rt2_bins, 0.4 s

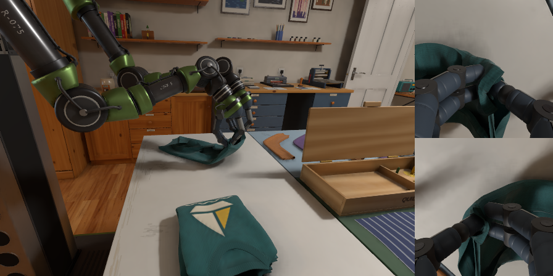R 603 -51 98, 8 -1 -100, -90 42 -8, 0, tips 0 -9 143, 12 9 145, -12 9 145. L 669 54 99, 5 -7 -100, 75 -65 8, 0, tips 0 8 143, 12 -8 145, -12 -8 144. Base. Camera 445 -666 362, 13 92 -37, 99 -13 3

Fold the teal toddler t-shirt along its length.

0 103 146 148 126 115 130 255 128 128 128 128 128 128 128 128 128 102 144 148 117 120 125 255 128 128 128 128 128 128 128 128 128 128 128 128
